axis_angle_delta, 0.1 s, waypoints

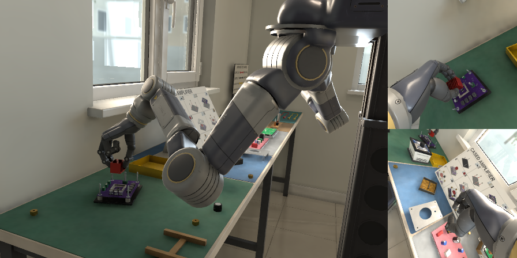R 292 -488 172, 6 4 -100, 78 62 7, 10, tips 18 29 107, 17 65 108, 6 44 74, -10 40 66, -21 39 59. L 530 166 95, 0 0 -100, -97 -23 0, 25, tips 14 -28 124, 24 -68 125, 7 -68 125, -10 -42 56, -22 -42 51. Base. Camera 6 882 386, 38 -90 -21, -92 -40 5

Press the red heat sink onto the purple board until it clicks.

right position: 0.0 0.1 0.0; rotation: 0.03 -0.05 1.00 0.5; gripper: 1.0; thumb: 0.0 -0.1 -0.1; index: 0.0 0.0 0.0; middle: 0.0 0.0 -0.1; ring: 0.0 0.0 0.0; little: 0.0 0.0 0.0
left position: -0.4 0.7 -0.8; rotation: 0.01 0.01 1.00 6.0; gripper: 1.1; thumb: 0.2 -1.7 -0.5; index: -0.1 1.0 -0.2; middle: -0.1 0.7 -0.3; ring: 0.0 0.0 0.0; little: 0.1 0.1 0.1
base: 0.0 0.0 0.0
